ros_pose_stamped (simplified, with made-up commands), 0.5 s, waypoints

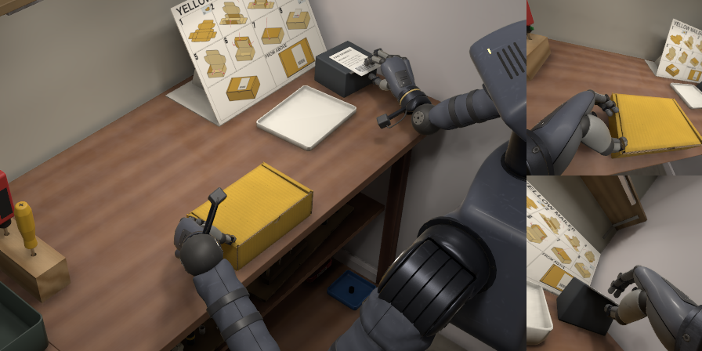R 674 -560 78, 83 -36 -42, 39 -17 91, 20, tips 15 29 125, 23 64 125, 6 64 125, -10 40 66, -21 39 60. L 568 121 77, 1 -77 -64, -99 -12 12, 50, tips 15 -14 125, 24 -78 125, 6 -79 125, -10 -40 66, -21 -39 59. Base. Camera -268 970 1227, 49 -58 -64, -76 -65 1
right_pose: {position: {x: 0.6744, y: -0.5597, z: 0.0780}, orientation: {x: 0.704, y: 0.464, z: 0.296, w: 0.449}}
right_gripper: {position: 0.0200}
right_thumb: {thumb_x: 0.0147, thumb_y: 0.0290, thumb_z: 0.1246}
right_index: {index_x: 0.0232, index_y: 0.0641, index_z: 0.1249}
right_middle: {middle_x: 0.0062, middle_y: 0.0639, middle_z: 0.1253}
right_ring: {ring_x: -0.0098, ring_y: 0.0401, ring_z: 0.0664}
right_little: {little_x: -0.0215, little_y: 0.0389, little_z: 0.0600}
left_pose: {position: {x: 0.5676, y: 0.1208, z: 0.0772}, orientation: {x: 0.693, y: -0.581, z: 0.280, w: 0.323}}
left_gripper: {position: 0.0496}
left_thumb: {thumb_x: 0.0151, thumb_y: -0.0138, thumb_z: 0.1246}
left_index: {index_x: 0.0237, index_y: -0.0776, index_z: 0.1253}
left_middle: {middle_x: 0.0061, middle_y: -0.0793, middle_z: 0.1255}
left_ring: {ring_x: -0.0100, ring_y: -0.0402, ring_z: 0.0659}
left_little: {little_x: -0.0215, little_y: -0.0394, little_z: 0.0594}
base: {forward: 0.0000, left: 0.0000, turn_left: 0.000}

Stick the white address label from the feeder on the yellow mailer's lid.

right_pose: {position: {x: 0.6816, y: -0.5618, z: 0.0776}, orientation: {x: 0.704, y: 0.464, z: 0.296, w: 0.449}}
right_gripper: {position: 0.0202}
right_thumb: {thumb_x: 0.0146, thumb_y: 0.0292, thumb_z: 0.1246}
right_index: {index_x: 0.0232, index_y: 0.0642, index_z: 0.1249}
right_middle: {middle_x: 0.0062, middle_y: 0.0641, middle_z: 0.1254}
right_ring: {ring_x: -0.0101, ring_y: 0.0403, ring_z: 0.0660}
right_little: {little_x: -0.0215, little_y: 0.0388, little_z: 0.0592}
left_pose: {position: {x: 0.5671, y: 0.1211, z: 0.0691}, orientation: {x: 0.697, y: -0.579, z: 0.268, w: 0.327}}
left_gripper: {position: 0.0509}
left_thumb: {thumb_x: 0.0157, thumb_y: -0.0143, thumb_z: 0.1247}
left_index: {index_x: 0.0208, index_y: -0.0802, index_z: 0.1252}
left_middle: {middle_x: 0.0063, middle_y: -0.0796, middle_z: 0.1252}
left_ring: {ring_x: -0.0101, ring_y: -0.0403, ring_z: 0.0656}
left_little: {little_x: -0.0213, little_y: -0.0394, little_z: 0.0595}
